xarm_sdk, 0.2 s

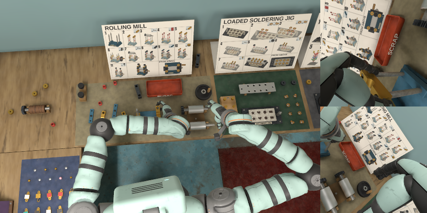R 410 -268 271, 0 0 -100, 94 34 0, 81, tips 13 -10 103, 18 89 104, 3 90 105. L 473 -59 129, 3 45 -89, -100 8 1, 60, tips 13 -7 105, 19 -71 108, 2 -90 105. Base. Camera 99 -22 1364, 32 -3 -95, -8 -100 1
right.set_servo_cartesian([410.2, -267.9, 270.9, -179.9, -0.1, 109.8])
right.set_gripper_position(850)
right.move_thumb(12.7, -10.5, 103.3)
right.move_index(17.8, 89.1, 104.2)
right.move_middle(3.4, 89.7, 105.2)
left.set_servo_cartesian([473.2, -59.0, 129.1, 179.5, 27.1, -94.9])
left.set_gripper_position(638)
left.move_thumb(12.8, -7.3, 104.6)
left.move_index(18.8, -70.9, 108.3)
left.move_middle(2.3, -89.9, 105.0)
base.move(0.0, 0.0, 0.0)

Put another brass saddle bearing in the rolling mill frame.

right.set_servo_cartesian([410.3, -267.7, 270.9, -179.9, 0.0, 109.8])
right.move_thumb(12.6, -10.3, 103.3)
right.move_index(17.8, 89.0, 104.3)
right.move_middle(3.4, 89.6, 105.3)
left.set_servo_cartesian([474.1, -58.4, 129.4, 179.7, 27.1, -94.7])
left.set_gripper_position(652)
left.move_thumb(12.8, -6.3, 104.6)
left.move_index(18.5, -73.1, 108.7)
left.move_middle(2.5, -89.9, 105.1)
